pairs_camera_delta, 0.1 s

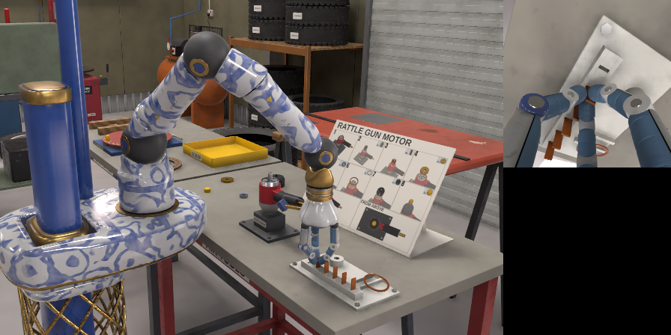R 153 209 1295, 0 95 30, 84 -17 52, 3, tips 0 -9 147, 9 5 147, -9 5 147. Base. Camera 637, 0 -95 -30

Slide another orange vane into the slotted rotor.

position x=+0 y=+0 z=+0 grip=-3 thumb thumb_x=+0 thumb_y=+4 thumb_z=+0 index index_x=-4 index_y=-2 index_z=+0 middle middle_x=+4 middle_y=-2 middle_z=+0 | base forward=+0 left=+0 turn_left=+0.0
